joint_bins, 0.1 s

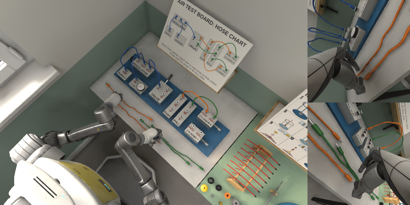R joints 13 6 -66 102 -32 -111 56, 426 -51 764, -3 -46 -88, 99 -12 3, 15, tips 16 29 122, 18 73 123, 7 47 80, -11 44 72. L joints -7 26 -32 116 -26 -76 26, 466 321 757, 6 49 -87, -100 7 -3, 10, tips 17 -32 122, 18 -69 123, 7 -47 80, -11 -44 71. Torso joints 756. Base. Camera 329 -218 2036, 20 24 -95, 61 -79 -7

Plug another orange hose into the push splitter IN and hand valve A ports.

128 128 128 127 129 129 127 37 128 128 128 128 128 128 128 128 128 128 128 128 129 129 128 127 130 128 128 25 128 128 128 128 128 128 128 128 128 128 128 128 128 128 128 128
